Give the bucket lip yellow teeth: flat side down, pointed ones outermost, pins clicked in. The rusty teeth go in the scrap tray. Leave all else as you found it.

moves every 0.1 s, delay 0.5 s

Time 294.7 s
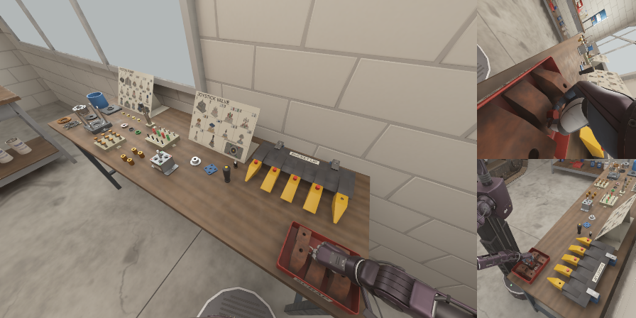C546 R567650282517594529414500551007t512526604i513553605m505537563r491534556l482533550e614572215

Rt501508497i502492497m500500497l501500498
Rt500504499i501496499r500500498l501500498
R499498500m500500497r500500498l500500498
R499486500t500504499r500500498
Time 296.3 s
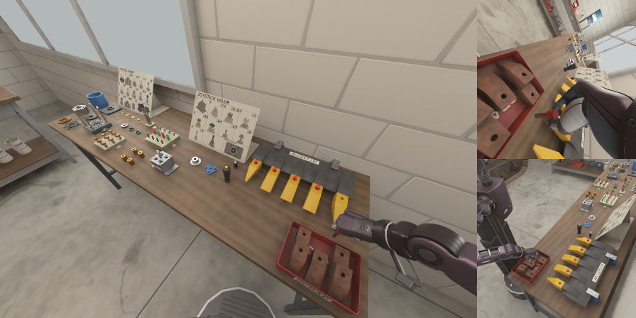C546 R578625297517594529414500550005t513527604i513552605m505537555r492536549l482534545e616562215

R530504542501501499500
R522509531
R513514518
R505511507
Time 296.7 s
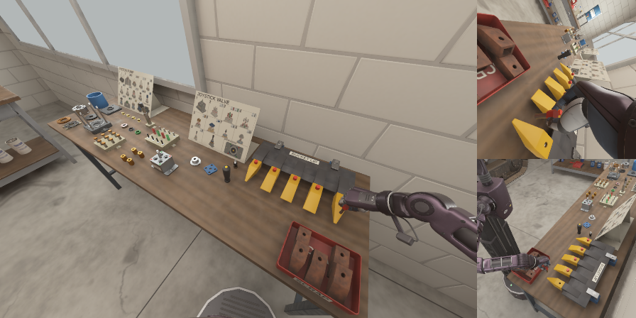C546 R593625317517594529414500551005t513527604i513552606m505538553r492536548l481535543e615571228

hold
R499500499t500507498i501493497
Rt500504499i501495498m500499501l501500501
R499500499500500500500i501496499m500499503r500499501l501499502
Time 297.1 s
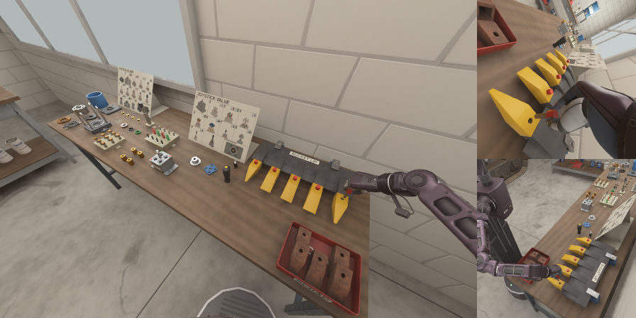C546 R605629333517594529414499551005t513527604i513552606m505538553r492536548l481535543e609579245

R500504499501500501500m500499503r500499502
R501507499501500502500m500500503r500499502l500499502
R501507499
R499504499
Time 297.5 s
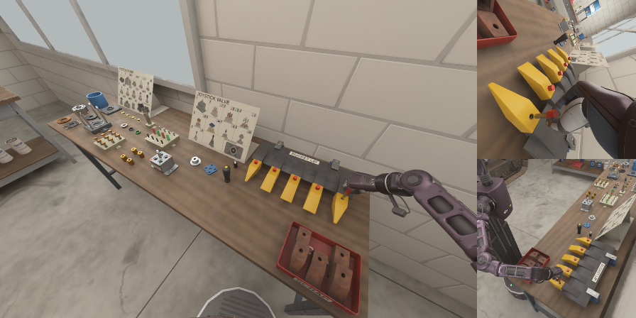C546 R605630334518594530414500552006t513527604i513552605m505538553r492536548l482535543e609580246

R498502500
R498501501
R498501499
R497502498
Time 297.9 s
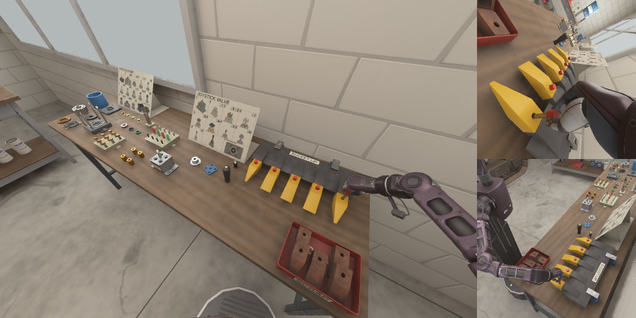C546 R606633333516594530414498551006t513527604i513552606m505537556r492535550l482534545e608581246

R498504498
R500505499
hold
hold
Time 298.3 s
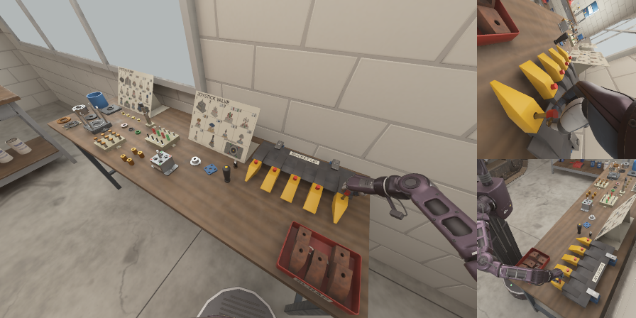C546 R606634334516594530414498551006t513527604i513552606m505537557r492535550l482534546e608582247

R498499500
hold
hold
hold
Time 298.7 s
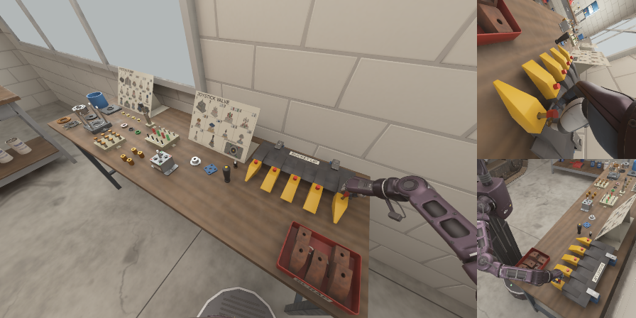C546 R606636333516594530414498552006t513527604i513552606m505537557r492535550l482534546e608582246

hold
R499498499
hold
hold
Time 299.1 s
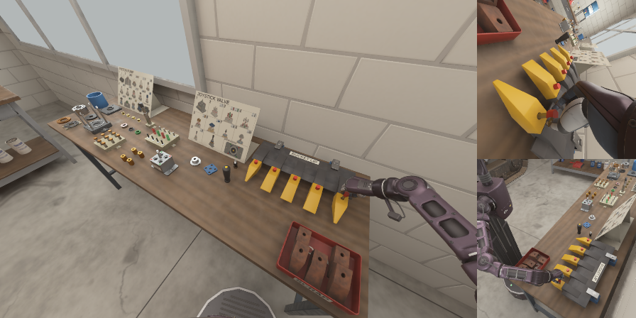C546 R606636333516594530414498551006t513527604i513552606m505537557r492535550l482534546e608582247

hold
R498502499
R498504499t501503499i500496499r500500501
R499503499t500501500i500499500r500500501
Rt500499500i500501500r500500499
Rt500497500i500503500r500500499
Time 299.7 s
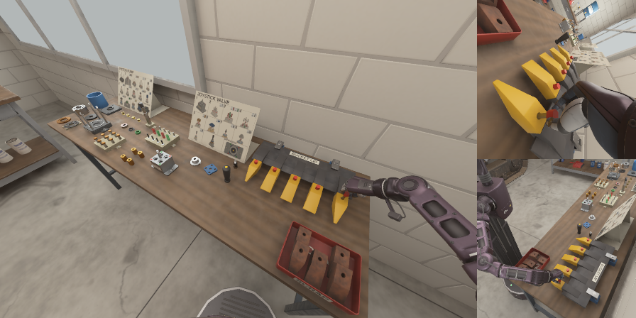C546 R606636333516594530414498551006t513527604i513552606m505537557r492535550l482534546e608582246

Rt500495500i500505500
Rt500494500i500506500m500500502r500500502l500500501
Rr500500503
Rl500500501
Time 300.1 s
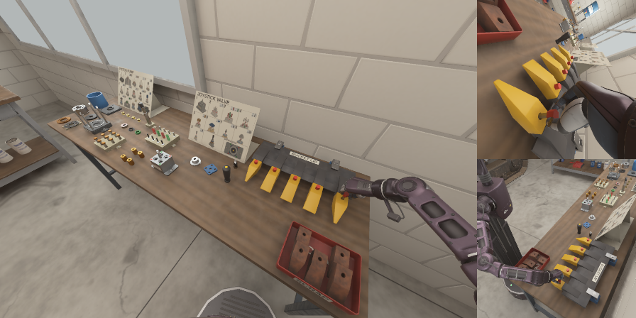C546 R606637333516594531414498551006t513526604i513553606m505537557r492535551l482534546e608583246

Ri499500500m500499504l500500501
Rr500500502l500500501
R499498500m500500502l500500501
R499492500m500500501l500500501
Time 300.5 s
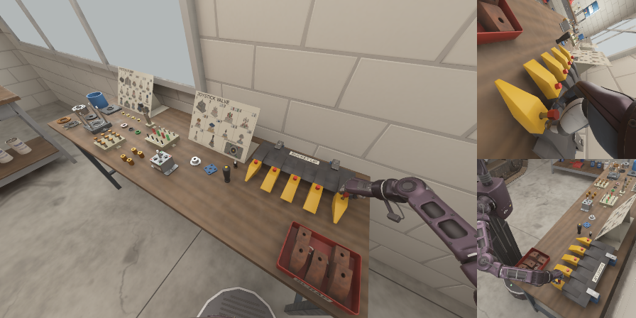C546 R606637333516594530414498551013t512522605i513558606m505537557r492535550l482534546e608583246

R499487499r500499502l501499502
R502487497l501499502
R506491496500500499500r500499501
R509496494499500499500
